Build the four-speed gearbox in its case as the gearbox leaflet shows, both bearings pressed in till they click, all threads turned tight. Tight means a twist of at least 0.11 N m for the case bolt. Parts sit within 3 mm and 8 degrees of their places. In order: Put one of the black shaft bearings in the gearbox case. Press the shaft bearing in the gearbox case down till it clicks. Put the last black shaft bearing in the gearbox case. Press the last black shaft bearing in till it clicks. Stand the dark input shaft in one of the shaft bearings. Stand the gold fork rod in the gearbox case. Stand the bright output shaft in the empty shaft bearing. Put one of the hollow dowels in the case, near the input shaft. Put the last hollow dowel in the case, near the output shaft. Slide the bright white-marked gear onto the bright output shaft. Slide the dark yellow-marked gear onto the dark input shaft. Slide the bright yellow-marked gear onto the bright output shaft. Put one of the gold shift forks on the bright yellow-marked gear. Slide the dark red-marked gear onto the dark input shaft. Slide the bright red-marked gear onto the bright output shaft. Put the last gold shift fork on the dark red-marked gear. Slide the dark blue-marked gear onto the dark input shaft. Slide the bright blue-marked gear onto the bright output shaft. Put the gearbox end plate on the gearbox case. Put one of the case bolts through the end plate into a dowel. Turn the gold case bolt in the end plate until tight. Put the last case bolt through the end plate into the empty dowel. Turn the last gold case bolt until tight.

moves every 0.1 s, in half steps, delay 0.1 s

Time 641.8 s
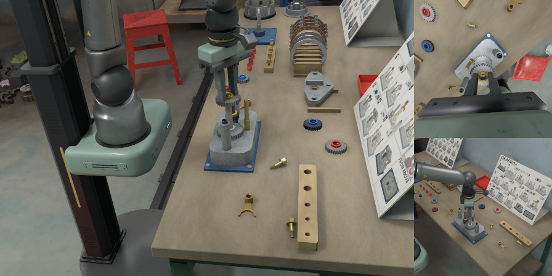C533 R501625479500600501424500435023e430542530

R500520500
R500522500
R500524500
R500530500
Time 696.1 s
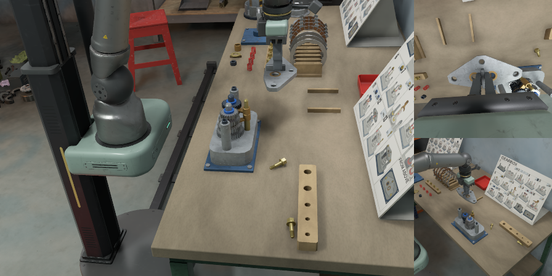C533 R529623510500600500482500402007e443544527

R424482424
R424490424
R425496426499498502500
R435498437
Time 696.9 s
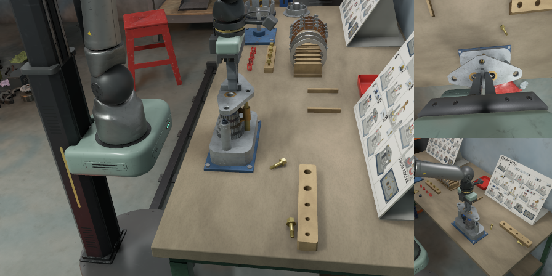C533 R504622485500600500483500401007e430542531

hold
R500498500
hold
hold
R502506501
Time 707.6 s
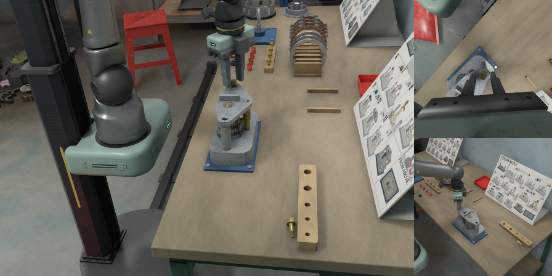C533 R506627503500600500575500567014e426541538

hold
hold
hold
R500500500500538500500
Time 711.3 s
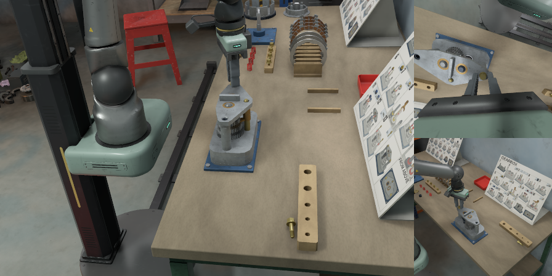C533 R506627503500600500480500598022e429542542

R500500500500494500500
R500500500500460500500
R500500500500424500500
R500500500500404500500
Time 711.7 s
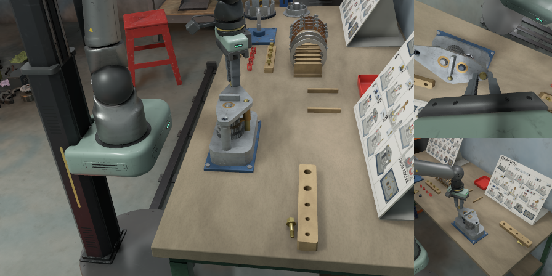C533 R506627503500600500459500591022e428542542

R500500500500396500500
R500500500500392500500
R498500499500392500500
R498500499500392500500
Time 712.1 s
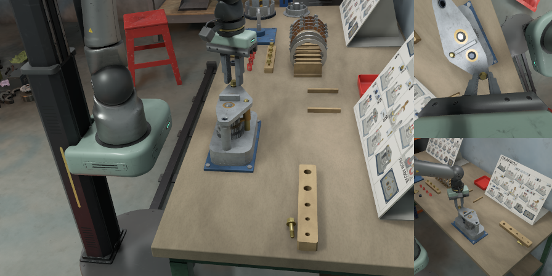C533 R506627503500600500406500535022e428542540

R500500500500390500500
R500500500500390500500
R500500500500392500500
R500500500500392500500
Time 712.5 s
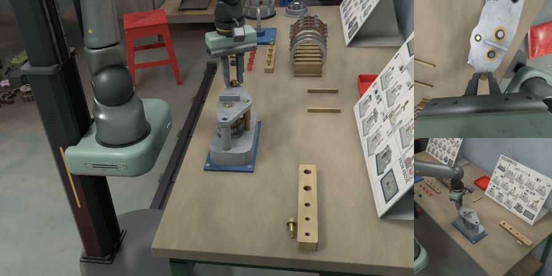C533 R505627503500600500412500453022e427542539

R500500500500392500500
R500500500500390500500
R500500500500390500500
R500500500500392500500e502500504
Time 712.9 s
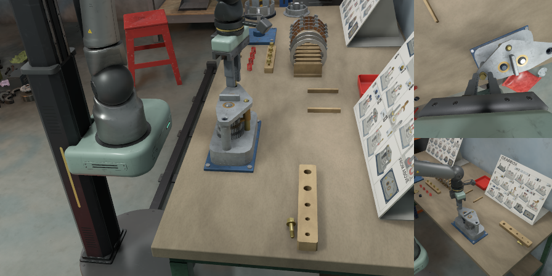C533 R505627503500600500476500403022e427542539

R500500500500392500500
R500500500500392500500
R500500500500392500500
R500500500498392499500
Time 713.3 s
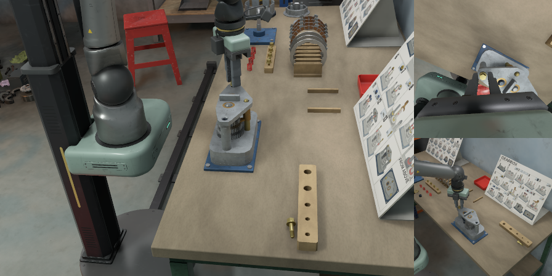C533 R505627503500600501555501416022e427542538

R500500500500390500500
R500500500500390500500
R500500500500390500500
R500500500500392500500
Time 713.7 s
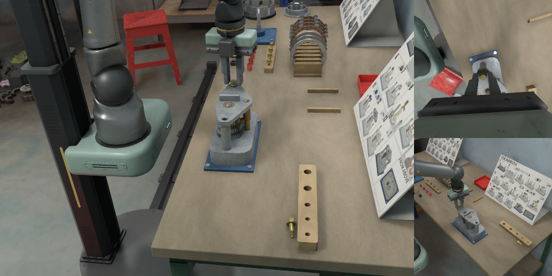C533 R506627503500600500599500485022e427542538

R500500500500394500500
R500500500500406500500
R500500500500424500500
R500500500500456500500
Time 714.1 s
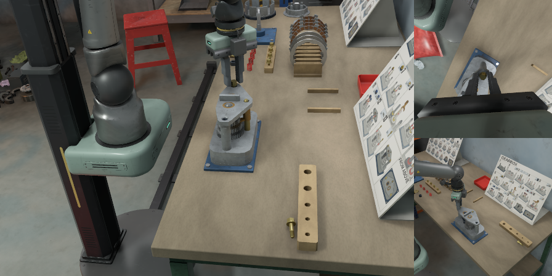C533 R505627503499600500582500557022e427542537

hold
hold
R500502500501500498478
hold
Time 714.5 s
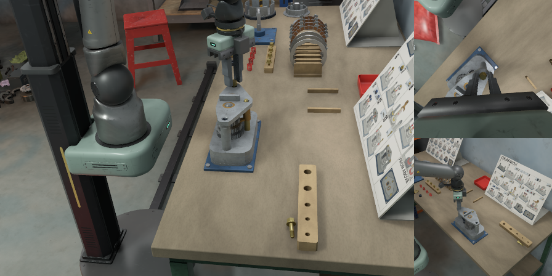C533 R505627503500600500575500567021e426542538

R500500500
hold
R500500500500508500500
R500500500500540500500
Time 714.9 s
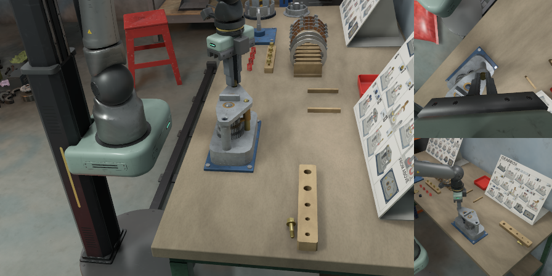C533 R505627503500600500576500565012e426542538

R500500500500574500500
R500500500500596500500
R500500500500606500500
R500500500500608500500
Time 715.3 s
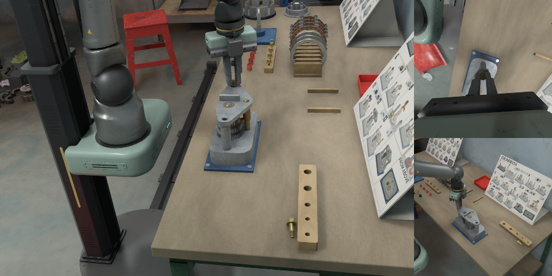C533 R505627503500600500600500502012e426542538

R500500500500608500500e506500506
R500500500500608500500
R500500500500608500500
R500500500500610500500
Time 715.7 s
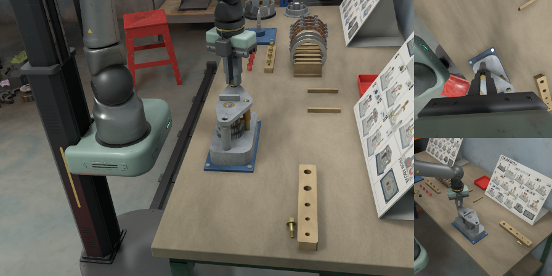C533 R506627503500600500569500428012e427541539

R500500500500610500500
R500500500500608500500
R500500500500608500500
R500500500500610500500
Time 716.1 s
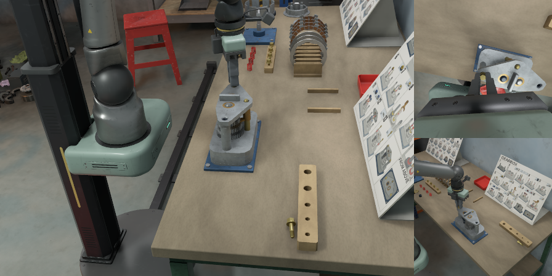C533 R506627503500600500493500400012e427541539

R500500500500610500500
R500500500500610500500
R500500500500608500500e504502509
R500500500500608500500
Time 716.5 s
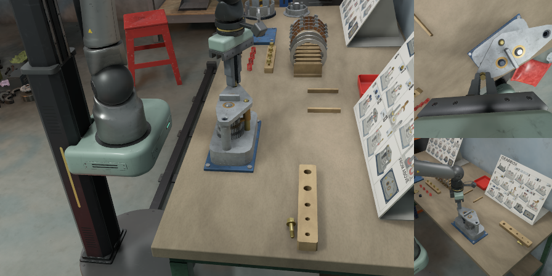C533 R506628503500600500421500438012e428542540

R500500500500610500500
R500500500500608500500
R500500500500608500500
R500500500500608500500
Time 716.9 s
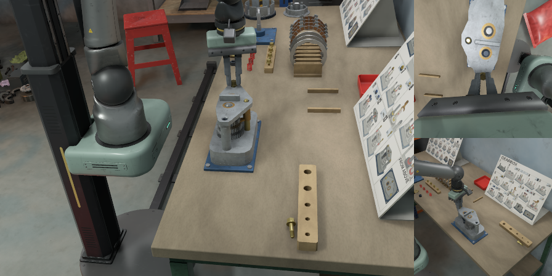C533 R505628503500600500401500517012e428542540

R500500500500610500500
R500500500500610500500
R500500500500606500500
R500500500500594500500e504500509
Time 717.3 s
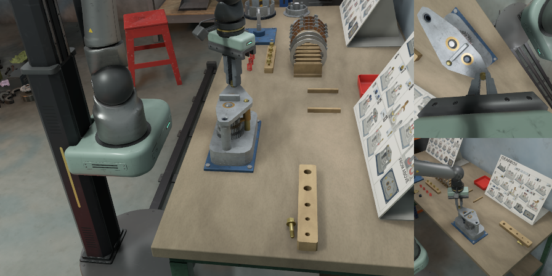C533 R505628503500600500446500584012e428542541

R500500500500576500500
R500500500500544500500
hold
hold
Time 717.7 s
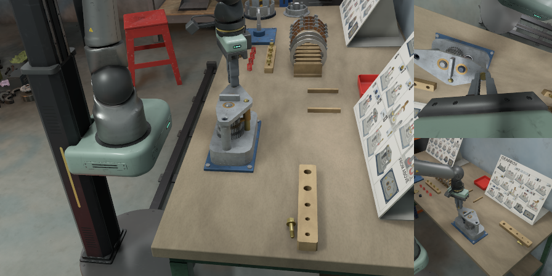C533 R505628503500600500480500598012e429542542

R500500500500500500510
hold
hold
hold
R500500500500494500500
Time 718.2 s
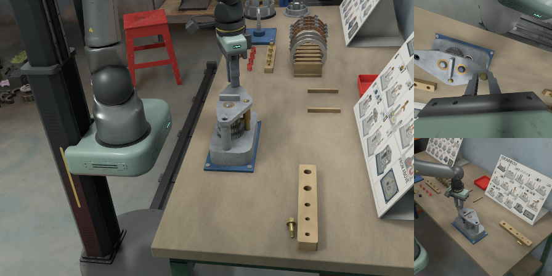C533 R505628503500600500480500598022e429542542

R500500500500460500500
R500500500500424500500
R500500500500404500500
R500500500500396500500
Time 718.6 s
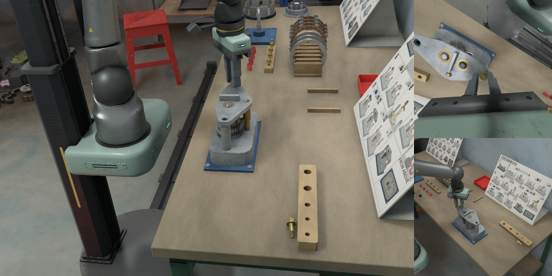C533 R505628503500600500444500583022e428542541

R500500500500392500500
R500500500500392500500
R500500500500392500500
R500500500500390500500
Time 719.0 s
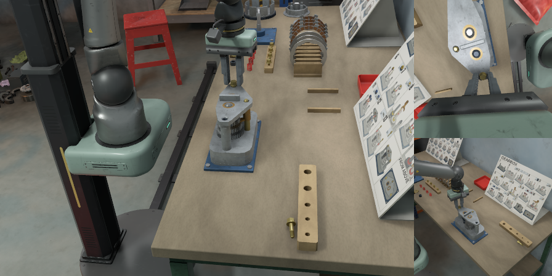C533 R505628503500600500401500515022e428542540

R500500500500390500500
R500500500500390500500
R500500500500392500500
R500500500500392500500
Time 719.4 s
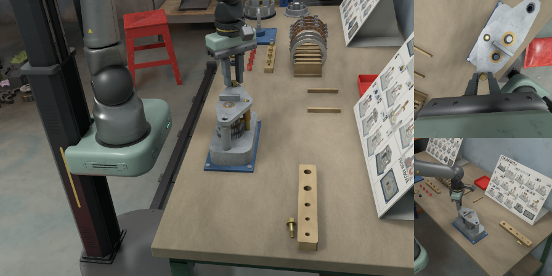C533 R506628503500600500423500436022e427542539

R500500500500392500500
R500500500500390500500
R500500500500390500500
R500500500500392500500e502500504
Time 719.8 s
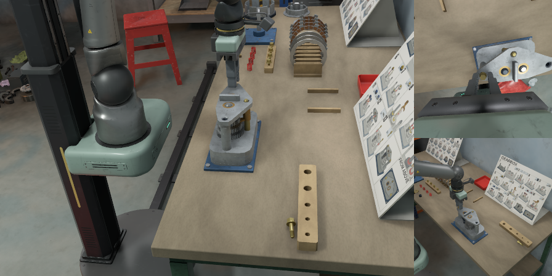C533 R505628503500600500496500400022e427542538

R500500500500392500500
R500500500500392500500
R500500500500390500500
R500500500500390500500
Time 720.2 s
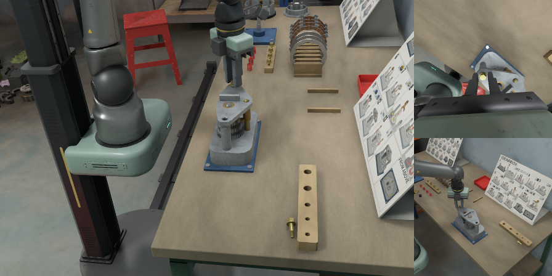C533 R506628503500600500571500430022e427541538

R500500500500390500500
R500500500500392500500
R500500500500392500500
R500500500500394500500
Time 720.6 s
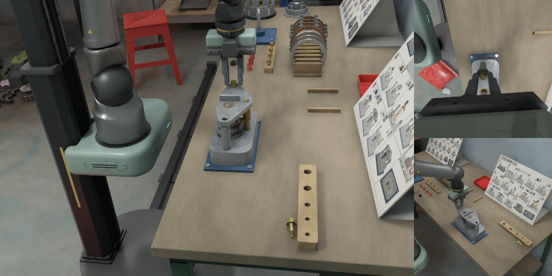C533 R506628503500600500600500506022e427541538

R500500500500406500500
R500500500501424498500
R500500500501456498500
hold
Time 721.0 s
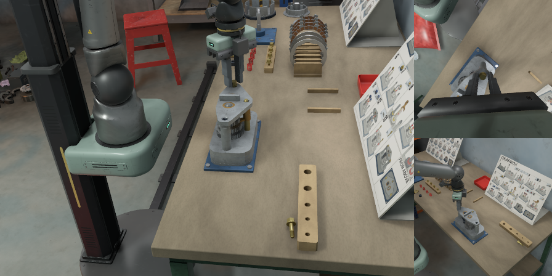C533 R506628503500600500576500565022e427541537

hold
R500500500500500500478
hold
hold
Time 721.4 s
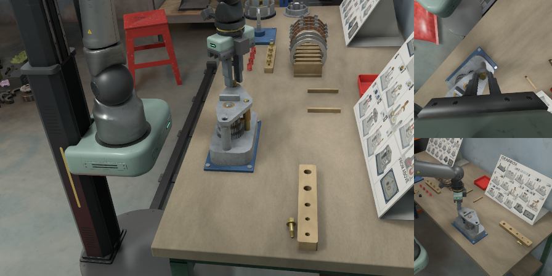C533 R505628503500600500574500567012e427541537

hold
R500500500500508500500
R500500500500540500500
R500502500500576500500
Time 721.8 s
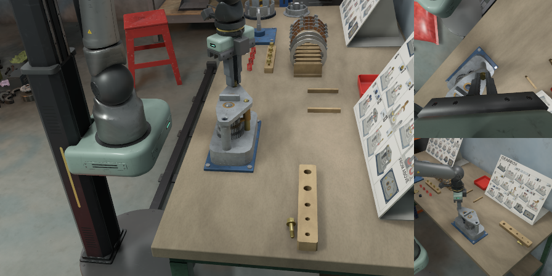C533 R505628503500600500579500562012e427541537

R500502500499596502500
R500502500499604502500
R500502500500608500500
R500502500500610500500e502500508
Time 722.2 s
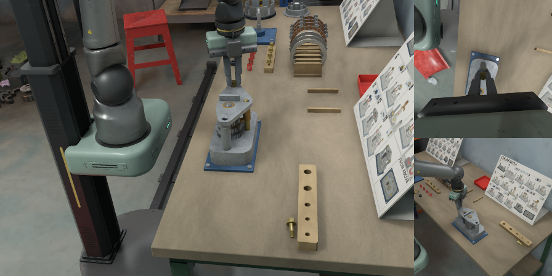C533 R505628503500600500600500493012e427541538

R500502500500610500500
R500502500500608500500
R500502500500608500500
R500502500500608500500
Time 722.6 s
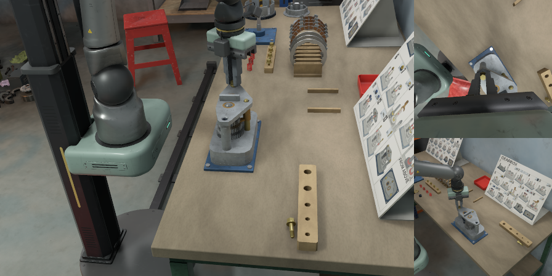C533 R505628503500600500561500421012e427541539

R500502500500608500500
R500502500500610500500
R500502500500610500500
R500502500500608500500
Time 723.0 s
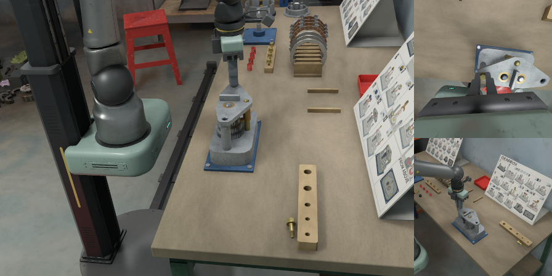C533 R505628503500600500482500402012e427542539

R500502500500608500500
R500502500500608500500
R500502500500610500500e506502506
R500502500500610500500
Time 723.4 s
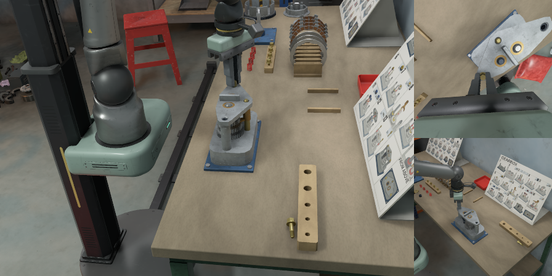C533 R505628503500600500415500447012e427542540

R500502500500608500500
R500502500500608500500
R500502500500610500500
R500502500500608500500
